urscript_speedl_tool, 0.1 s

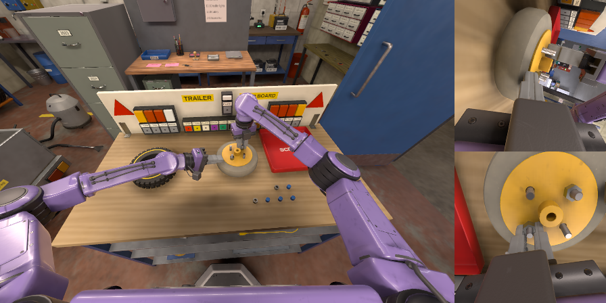R 66 497 482, 0 100 0, -96 0 -30, 16. L -33 502 410, 85 36 39, 33 -93 15, 0. Base. Head -1 48. Camera 569, 0 74 67, 100 0 0

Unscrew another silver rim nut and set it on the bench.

speedl(in_tool([0.001, 0.020, 0.000, 0.00, 0.00, -1.79]), a=5) # right
rq_move(255) # right
speedl(in_tool([0.000, 0.000, 0.000, 0.00, 0.00, 0.00]), a=5) # left
rq_move(255) # left
set_base([0.000, 0.000, 0.00])
set_head([0.00, 0.00])
